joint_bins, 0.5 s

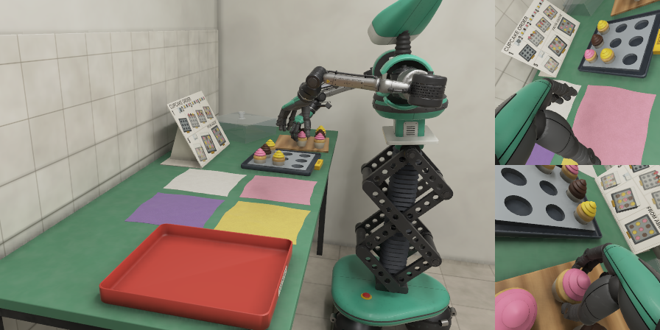R joints 43 77 -59 116 76 -40 -9, 438 -248 55, 1 -1 -100, 73 69 0, 49, tips 15 13 124, 24 78 125, 6 77 125, -10 41 62, -22 40 56. L joints 83 101 -74 116 114 -62 -35, 396 370 233, -1 1 -100, -70 72 1, 96, tips 15 12 123, 21 -106 124, 4 -106 125, -13 -107 122, -28 -104 102. Torso joints 277. Base. Camera 241 1885 585, 20 -93 -30, -98 -22 2

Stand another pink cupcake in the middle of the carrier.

146 132 145 145 140 97 142 88 128 129 128 128 127 128 128 128 128 128 128 128 128 128 128 128 128 128 128 128 128 128 255 128 128 128 128 128 128 128 128 128 128 128 128 128 128 128 128 128 128 128
